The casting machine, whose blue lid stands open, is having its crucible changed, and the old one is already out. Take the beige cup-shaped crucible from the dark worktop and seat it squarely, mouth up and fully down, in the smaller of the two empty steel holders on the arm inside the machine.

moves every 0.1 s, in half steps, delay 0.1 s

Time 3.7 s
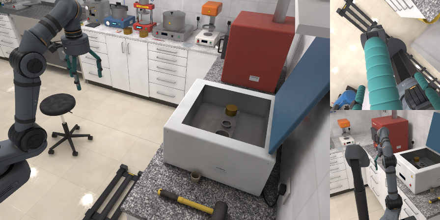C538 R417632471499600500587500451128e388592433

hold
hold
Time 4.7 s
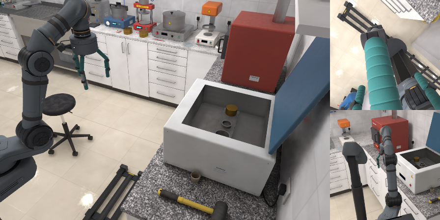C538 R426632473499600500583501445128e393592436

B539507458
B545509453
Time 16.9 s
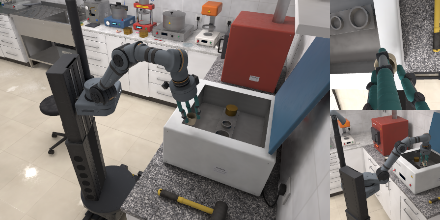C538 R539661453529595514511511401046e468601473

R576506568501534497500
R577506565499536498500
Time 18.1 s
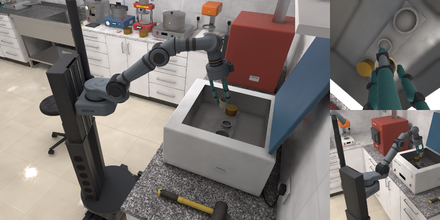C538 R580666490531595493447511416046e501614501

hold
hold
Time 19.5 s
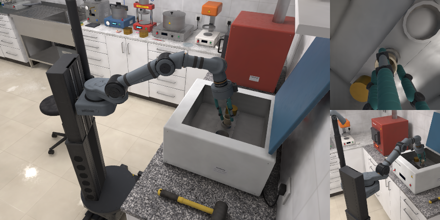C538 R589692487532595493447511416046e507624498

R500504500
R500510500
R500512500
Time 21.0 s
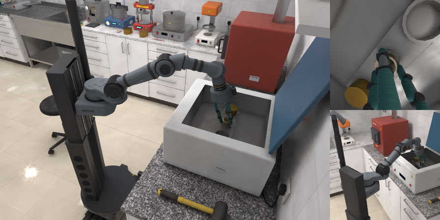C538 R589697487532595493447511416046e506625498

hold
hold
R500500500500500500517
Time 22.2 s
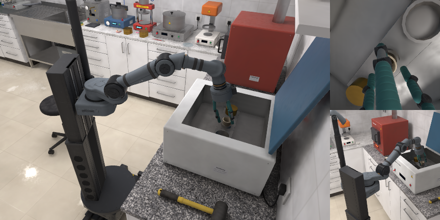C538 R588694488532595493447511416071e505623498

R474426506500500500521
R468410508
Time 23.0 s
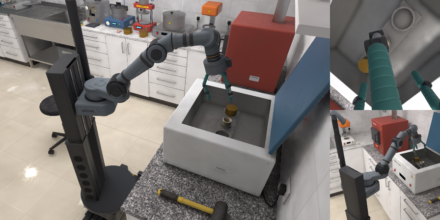C538 R576658491532594492446511416115e497609502

R496492500
hold
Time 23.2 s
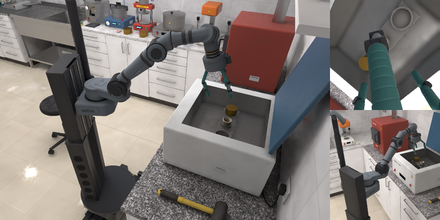C538 R575657491532594492446511416115e497609503

hold
hold
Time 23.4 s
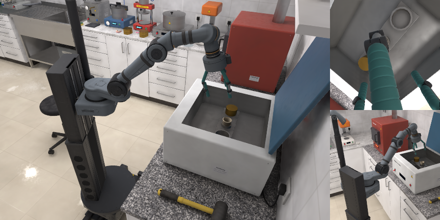C538 R575657490532595492446511416115e497609503

hold
hold
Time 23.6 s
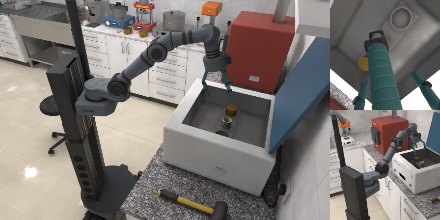C538 R575657491532595492446511416115e497609503

hold
hold
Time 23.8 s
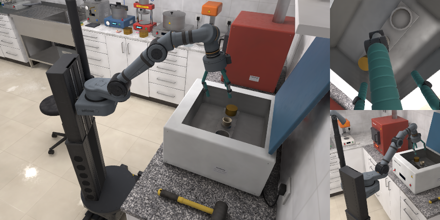C538 R575657491532595492446511416115e497609503

hold
hold
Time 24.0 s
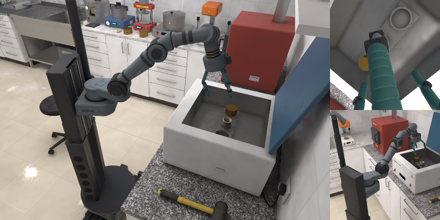C538 R575657491532595492446511416115e497609503

hold
hold
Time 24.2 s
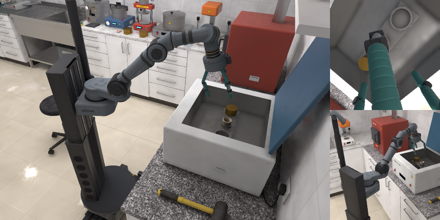C538 R575657491532595492446511416115e497609503

done
